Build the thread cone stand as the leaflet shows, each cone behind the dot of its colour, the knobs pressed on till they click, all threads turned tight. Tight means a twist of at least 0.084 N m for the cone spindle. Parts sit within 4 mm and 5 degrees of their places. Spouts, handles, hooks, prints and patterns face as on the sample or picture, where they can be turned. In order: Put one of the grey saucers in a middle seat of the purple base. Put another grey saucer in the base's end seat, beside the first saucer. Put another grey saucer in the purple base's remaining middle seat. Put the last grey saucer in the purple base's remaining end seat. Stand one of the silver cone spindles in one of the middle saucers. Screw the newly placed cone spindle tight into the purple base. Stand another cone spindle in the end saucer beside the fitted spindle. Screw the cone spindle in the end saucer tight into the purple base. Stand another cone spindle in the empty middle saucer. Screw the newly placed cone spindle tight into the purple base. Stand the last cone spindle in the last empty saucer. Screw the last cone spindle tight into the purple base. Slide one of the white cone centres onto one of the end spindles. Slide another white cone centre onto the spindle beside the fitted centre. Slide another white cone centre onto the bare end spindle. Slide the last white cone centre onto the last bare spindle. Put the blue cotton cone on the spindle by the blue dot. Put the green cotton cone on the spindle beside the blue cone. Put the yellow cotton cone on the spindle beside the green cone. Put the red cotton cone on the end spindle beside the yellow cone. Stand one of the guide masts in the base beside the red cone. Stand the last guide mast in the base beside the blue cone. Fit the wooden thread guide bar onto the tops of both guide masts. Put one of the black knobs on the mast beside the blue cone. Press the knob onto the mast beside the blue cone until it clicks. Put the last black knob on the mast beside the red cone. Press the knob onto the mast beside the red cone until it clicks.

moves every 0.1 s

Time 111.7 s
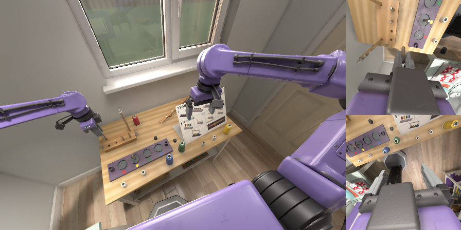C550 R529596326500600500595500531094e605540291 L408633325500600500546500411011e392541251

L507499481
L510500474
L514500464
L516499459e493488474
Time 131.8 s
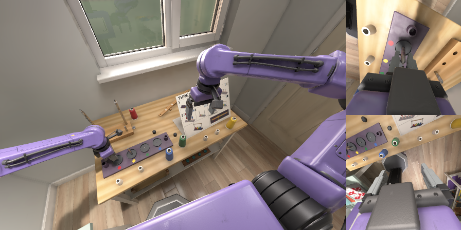C550 R529596326500600500595500531094e605540290 L421661306500600500438500578022e378566247

L501500500500488500500
L501500500500467500500
L500500500500448500500e504491503
L500500500500437500500
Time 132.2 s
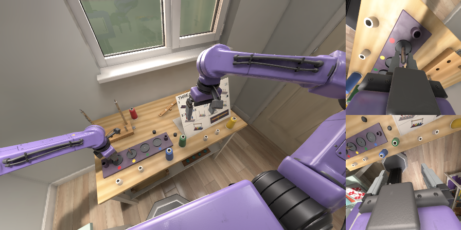C550 R529596326500600500595500531094e605540290 L421661306500600500423500564022e379564248

L500499500500433500500
L500499499500432500500e506487504
L500500499500432500500
L500500500500432500500
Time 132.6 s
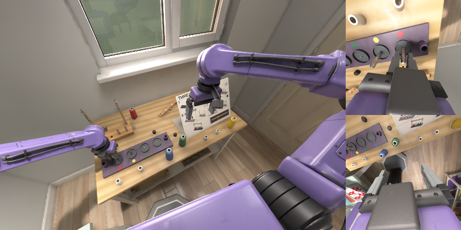C550 R529596326500600500595500531094e605540290 L421661306500600500400500492022e381559249

L500500500500432500500e509485506
L499499501500432500500
L500500500500432500500
L500500500500432500500e513483508
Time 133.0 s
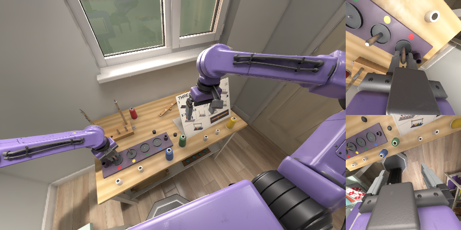C550 R529596326500600500595500531094e605540290 L421661306500600500443500418022e384554251

L500500500500432500500
L500500499500431500500
L500500500500432500500e518482509
L500499500500432500500
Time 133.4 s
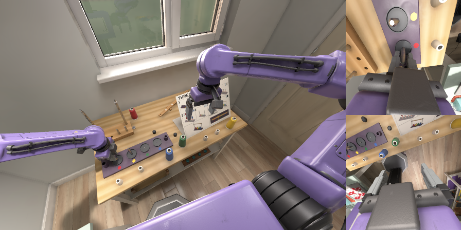C550 R529596326500600500595500531094e605540290 L421661306500600500519500402022e390548254

L500500500499432500500
L500499500499432500500e524481511
L500500500500432500500
L500500500500432500500
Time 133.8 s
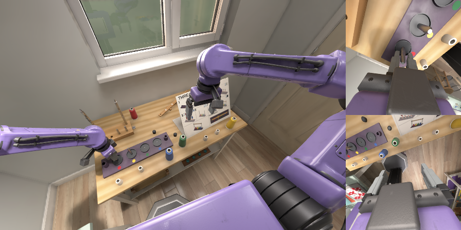C550 R529596326500600500595500531094e605540290 L421661306500600500577500436022e398541258

L500500500500432500500e528484510
L500499500500432500500
L500499500500432500500
L499500500500432500500
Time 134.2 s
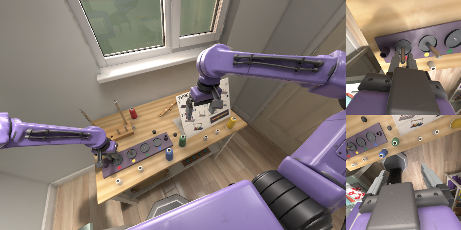C550 R529596326500600500595500531094e605540290 L421661306500600500598500520022e408536261

L499500500500432500500
L499500500500432500500e527493508
L500500500500432500500
L500500500500432500500
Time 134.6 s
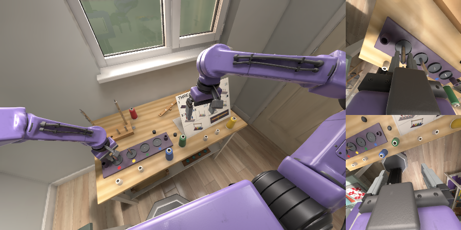C550 R529596326500600500595500531094e605540290 L421661306500600500554500584022e418533264

L500500500500433500500
L500499500500433500500
L500499500500433500500
L500500500500432500500e524499505
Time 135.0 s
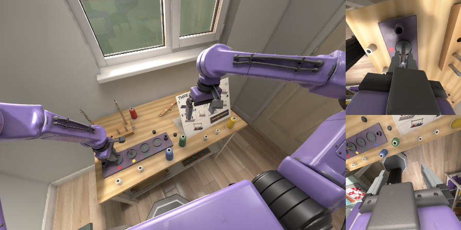C550 R529596326500600500595500531094e605540290 L421661306500600500479500598022e427532267

L500500500500432500500
L500500500500432500500
L500500500500432500500
L500500500500433500500
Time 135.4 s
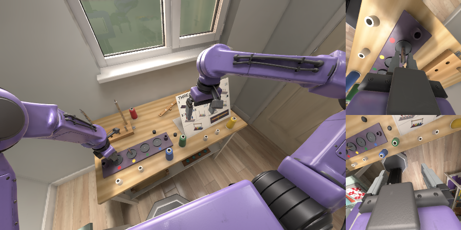C550 R529596326500600500595500531094e605540290 L421661306500600500415500553022e436532268

L500500500500433500500
L500500500500433500500e523504503
L500500500500444500500e515503502
L500500500500465500500
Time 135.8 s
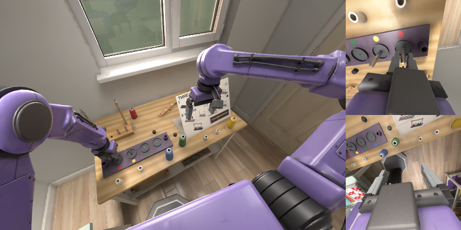C550 R529596326500600500595500531094e605540290 L421661306500600500402500480022e443534270

hold
hold
hold
hold
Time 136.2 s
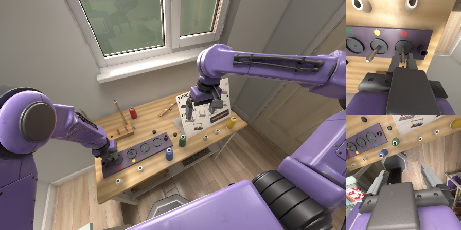C550 R529596326500600500595500531094e605540290 L421661306500600500406500467022e444534270

L500500500500500500478
hold
hold
hold
L500500500500504500500
